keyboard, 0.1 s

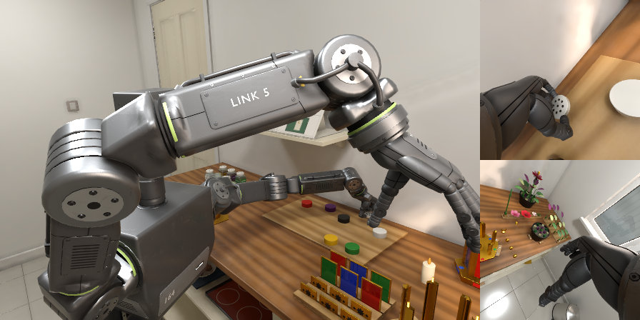R 202 192 331, 0 100 0, 90 0 -44, 81, tips 13 -10 103, 18 89 104, 3 90 105, -11 90 102, -24 88 86. L 481 598 1127, 0 100 1, -90 0 -44, 23, tips 13 -16 90, 13 -65 91, 5 -37 57, -8 -34 51, -18 -33 46. Base. Camera 1491, -1 29 96, 100 5 0

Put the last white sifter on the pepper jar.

R> w1 L> a19 r4 w14 q2 x4
